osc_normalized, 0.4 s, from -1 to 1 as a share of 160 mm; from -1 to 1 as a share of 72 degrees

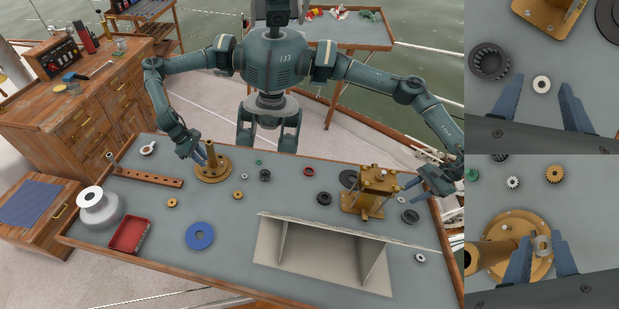R 512 -179 1026, 0 49 -87, 100 1 0, 24. L 432 586 938, 17 -47 -87, -94 -34 0, 44. Base. Camera 1048 118 1724, -63 -21 -75, -26 96 -5

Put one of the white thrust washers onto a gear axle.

[-0.306, -0.281, -0.167, 0.007, 0.003, -0.001, 0.70, 0.000, 0.000, 0.000, 0.000, 0.000, 0.000, 0.20, 0.000, 0.000, 0.000]
